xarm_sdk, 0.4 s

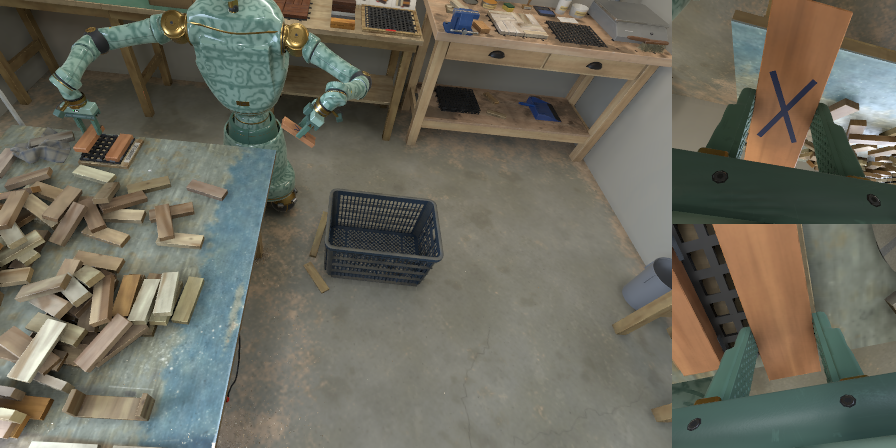R 475 -528 814, 0 -1 -100, -2 -100 1, 46. L 489 289 919, -1 -59 -81, 100 0 -1, 46. Base. Camera 1624 370 1788, -62 6 -78, -2 100 10
right.set_servo_cartesian([475.1, -528.3, 813.9, 179.7, 0.0, -1.0])
right.set_gripper_position(357)
left.set_servo_cartesian([488.7, 289.3, 919.3, -179.3, 35.9, 90.3])
left.set_gripper_position(357)
base.move(0.0, 0.0, 0.0)

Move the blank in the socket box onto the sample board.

right.set_servo_cartesian([475.0, -527.1, 794.5, 179.6, -0.2, -1.0])
right.set_gripper_position(280)
left.set_servo_cartesian([488.5, 289.3, 919.7, -179.3, 35.9, 90.3])
left.set_gripper_position(279)
